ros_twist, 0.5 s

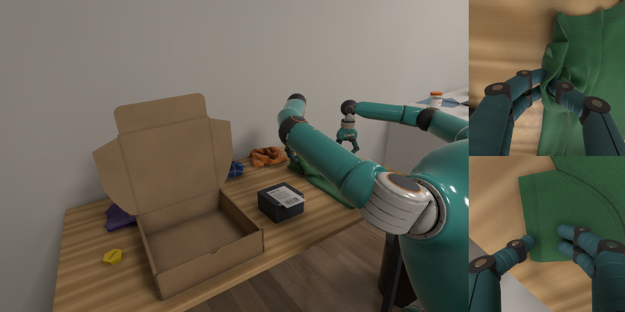R 608 -262 819, 0 1 -100, 54 84 1, 25, tips 0 -22 145, 12 20 147, -12 21 147. L 633 17 890, 0 0 -100, -4 -100 0, 0, tips 0 8 147, 12 -8 148, -12 -7 148. Base. Camera -165 726 1362, 82 -42 -39, -49 -87 -9

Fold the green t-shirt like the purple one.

right_twist: {linear: {x: 0.001, y: 0.003, z: -0.008}, angular: {x: 0.00, y: 0.00, z: 0.00}}
right_gripper: {position: 0.016}
right_thumb: {thumb_x: 0.000, thumb_y: 0.010, thumb_z: -0.001}
right_index: {index_x: 0.000, index_y: -0.011, index_z: -0.001}
right_middle: {middle_x: 0.000, middle_y: -0.008, middle_z: -0.002}
left_twist: {linear: {x: 0.000, y: 0.000, z: 0.000}, angular: {x: 0.00, y: 0.00, z: 0.00}}
left_gripper: {position: 0.000}
left_thumb: {thumb_x: 0.000, thumb_y: 0.000, thumb_z: 0.000}
left_index: {index_x: 0.000, index_y: 0.000, index_z: 0.000}
left_middle: {middle_x: 0.000, middle_y: 0.000, middle_z: 0.000}
cmd_vel: {linear: {x: 0.000, y: 0.000}, angular: {z: 0.000}}
